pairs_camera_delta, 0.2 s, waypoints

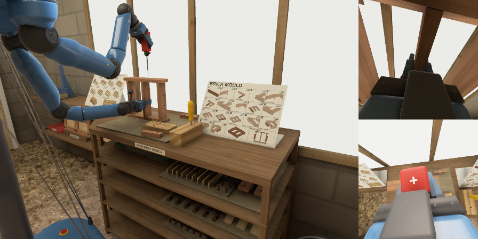R -186 -438 1339, 40 47 79, 85 14 -51, 46. L -205 -119 1512, 55 -27 79, -84 -14 53, 22. Base. Camera 455, -3 -95 -30

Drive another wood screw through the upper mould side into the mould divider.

R: position x=-12 y=-26 z=+43 rotation rx=+0.5 ry=+1.4 rz=+0.6 grip=-10 | L: position x=+0 y=+0 z=+1 rotation rx=+0.1 ry=-0.3 rz=+0.0 grip=-22 | base forward=+0 left=+0 turn_left=+0.0
